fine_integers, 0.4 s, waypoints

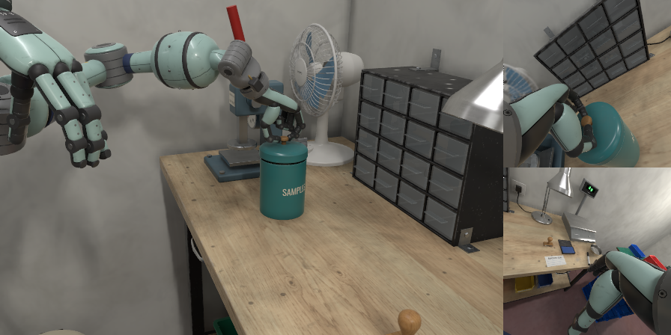R 379 67 345, 0 0 -100, 100 0 0, 96, tips 15 -12 123, 21 106 124, 4 106 125, -13 107 122. L 395 672 167, 2 4 -100, -58 -81 -4, 7, tips 18 -31 106, 19 -61 108, 6 -45 63, -10 -43 56. Camera 767 -264 496, -40 84 -36, 90 43 0
37925,6681,34454,22204,22207,-28,9600,1492,-1201,12307,2112,10563,12425,394,10631,12533,-1256,10666,12164,39543,67244,16741,-29502,9530,-129,671,1808,-3115,10649,1860,-6101,10839,642,-4471,6313,-1006,-4269,5570

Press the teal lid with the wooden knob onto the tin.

37896,6676,34463,22204,22207,-25,9600,1492,-1201,12307,2112,10562,12425,394,10631,12533,-1256,10666,12164,39524,67242,15359,-29496,9534,-133,0,1859,-3917,10219,2024,-4993,10289,645,-4475,6309,-1004,-4272,5563
